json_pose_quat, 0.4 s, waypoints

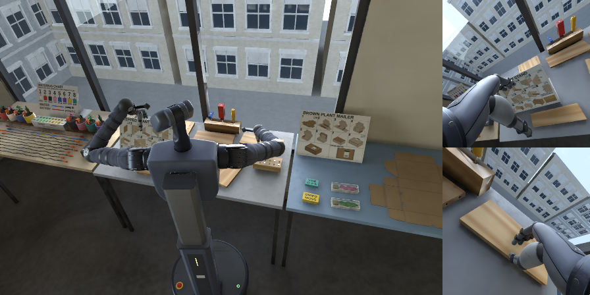R 666 -365 847, 0 0 -100, 97 -24 0, 23, tips 16 33 124, 21 66 125, 4 76 125, -12 98 121, -28 75 109. L 444 316 1223, 0 0 -100, -100 0 0, 96, tips 15 12 123, 21 -106 124, 4 -106 125, -13 -107 122, -28 -104 102. Base. Camera -882 -270 2225, 74 8 -67, 4 -100 -8
{"right": {"position": [0.666, -0.365, 0.847], "rotation": [0.001, -0.787, -0.617, 0.001], "gripper": 0.023, "thumb": [0.016, 0.033, 0.124], "index": [0.021, 0.066, 0.125], "middle": [0.004, 0.076, 0.125], "ring": [-0.012, 0.098, 0.121], "little": [-0.028, 0.075, 0.109]}, "left": {"position": [0.444, 0.316, 1.223], "rotation": [0.000, 0.707, -0.707, 0.000], "gripper": 0.096, "thumb": [0.015, 0.012, 0.123], "index": [0.021, -0.106, 0.124], "middle": [0.004, -0.106, 0.125], "ring": [-0.013, -0.107, 0.122], "little": [-0.028, -0.104, 0.102]}, "base": [0.000, 0.000, 0.000]}

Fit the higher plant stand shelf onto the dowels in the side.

{"right": {"position": [0.667, -0.366, 0.847], "gripper": 0.015, "thumb": [0.015, 0.035, 0.124], "index": [0.021, 0.059, 0.125], "middle": [0.004, 0.068, 0.125], "ring": [-0.012, 0.090, 0.121], "little": [-0.028, 0.066, 0.109]}, "left": {"position": [0.445, 0.315, 1.223]}, "base": [0.001, 0.000, -0.001]}
